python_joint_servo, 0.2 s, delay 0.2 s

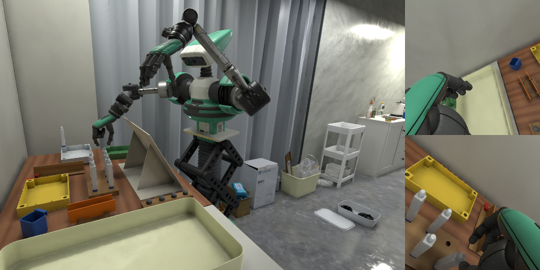R joints 86 50 -87 112 -135 81 -99, 533 -166 169, 1 0 -100, 96 -27 1, 17, tips 15 25 124, 15 70 125, 6 44 74, -9 40 66, -21 39 60. L joints 91 49 -40 103 66 -110 38, 500 239 461, 1 0 -100, -100 0 -1, 96, tips 15 12 123, 21 -106 124, 4 -106 125, -13 -107 122, -28 -104 102. Torso joints 272. Base. Camera 917 845 479, -70 -67 -25, -70 71 4
right.servo_j([1.497, 0.873, -1.524, 1.949, -2.351, 1.409, -1.725])
right.gripper.move(0.017)
right.move_thumb(0.015, 0.025, 0.124)
right.move_index(0.015, 0.070, 0.125)
right.move_middle(0.006, 0.044, 0.074)
right.move_ring(-0.009, 0.040, 0.066)
right.move_little(-0.021, 0.039, 0.060)
left.servo_j([1.583, 0.849, -0.699, 1.799, 1.160, -1.914, 0.672])
left.gripper.move(0.096)
left.move_thumb(0.015, 0.012, 0.123)
left.move_index(0.021, -0.106, 0.124)
left.move_middle(0.004, -0.106, 0.125)
left.move_ring(-0.013, -0.107, 0.122)
left.move_little(-0.028, -0.104, 0.102)
torso.move(0.272)
base.move(0.000, 0.000, 0.000)

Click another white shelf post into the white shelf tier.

right.servo_j([1.491, 0.873, -1.526, 1.943, -2.348, 1.398, -1.733])
right.move_ring(-0.010, 0.040, 0.065)
